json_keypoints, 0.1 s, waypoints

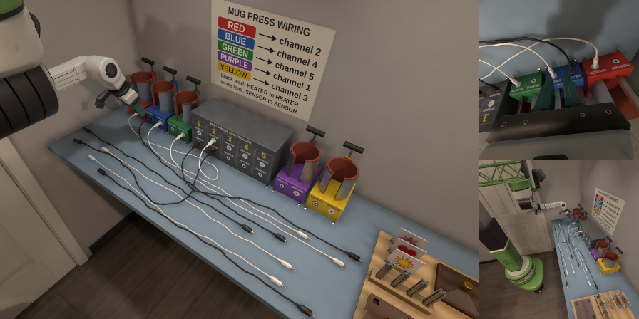R 782 337 120, 43 -3 -90, 10 100 1, 22. Base. Camera 228 -443 736, 63 36 -69, 55 -83 8
{"arm": {"points": [730.8, 341.1, 228.5, 780.0, 316.2, 119.9, 784.0, 357.7, 120.2]}, "base": [0.0, 0.0, 0.000]}

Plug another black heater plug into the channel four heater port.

{"arm": {"points": [716.1, 238.4, 229.9, 757.7, 202.3, 121.3, 771.3, 241.7, 121.4]}, "base": [-0.3, 0.5, 0.000]}
